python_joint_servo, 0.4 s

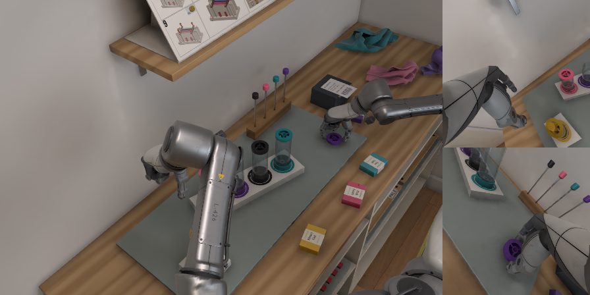R joints 19 80 -24 129 60 -59 33, 557 -372 32, 0 0 -100, 94 35 0, 35, tips 13 14 134, 16 82 135, 7 47 80, -11 43 71. L joints 84 77 -47 111 83 -89 50, 638 303 345, 0 0 -100, -100 8 0, 41, tips 12 -12 134, 16 -90 136, 7 -47 80, -11 -43 71. Torso joints 647. Base. Camera 92 701 1084, 50 -52 -69, -76 -64 -6
right.servo_j([0.338, 1.390, -0.424, 2.246, 1.053, -1.023, 0.567])
right.gripper.move(0.035)
right.move_thumb(0.013, 0.014, 0.134)
right.move_index(0.016, 0.082, 0.135)
right.move_middle(0.007, 0.047, 0.080)
right.move_ring(-0.011, 0.043, 0.071)
left.servo_j([1.468, 1.336, -0.820, 1.943, 1.450, -1.548, 0.874])
left.gripper.move(0.041)
left.move_thumb(0.012, -0.012, 0.134)
left.move_index(0.016, -0.090, 0.136)
left.move_middle(0.007, -0.047, 0.080)
left.move_ring(-0.011, -0.043, 0.071)
torso.move(0.647)
base.move(0.000, 0.000, 0.000)

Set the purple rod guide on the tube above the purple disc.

right.servo_j([0.359, 1.414, -0.406, 2.254, 1.095, -1.037, 0.568])
right.gripper.move(0.017)
right.move_thumb(0.013, 0.032, 0.132)
right.move_index(0.018, 0.065, 0.133)
right.move_middle(0.007, 0.048, 0.075)
right.move_ring(-0.011, 0.043, 0.066)
left.move_thumb(0.012, -0.011, 0.134)
left.move_middle(0.006, -0.047, 0.080)
